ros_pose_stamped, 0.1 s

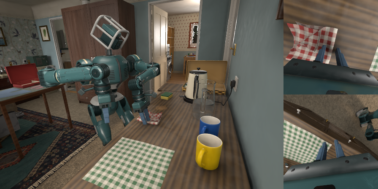R 522 -317 108, 2 0 -100, -93 37 -2, 25. L 535 -93 16, 25 11 -96, 39 -92 0, 33. Base. Camera 1073 -568 413, -73 61 -32, 65 76 -4
right_pose: {position: {x: 0.5219, y: -0.3167, z: 0.1081}, orientation: {x: -0.561, y: 0.828, z: -0.006, w: 0.006}}
right_gripper: {position: 0.0252}
left_pose: {position: {x: 0.5349, y: -0.0927, z: 0.0160}, orientation: {x: -0.970, y: -0.197, z: -0.137, w: 0.029}}
left_gripper: {position: 0.0327}
base: {forward: 0.0000, left: 0.0000, turn_left: 0.000}

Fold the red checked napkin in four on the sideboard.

right_pose: {position: {x: 0.5222, y: -0.3168, z: 0.1076}, orientation: {x: -0.561, y: 0.828, z: -0.005, w: 0.005}}
left_pose: {position: {x: 0.5342, y: -0.0906, z: 0.0130}, orientation: {x: -0.970, y: -0.197, z: -0.137, w: 0.029}}
left_gripper: {position: 0.0247}
base: {forward: 0.0001, left: 0.0002, turn_left: 0.000}
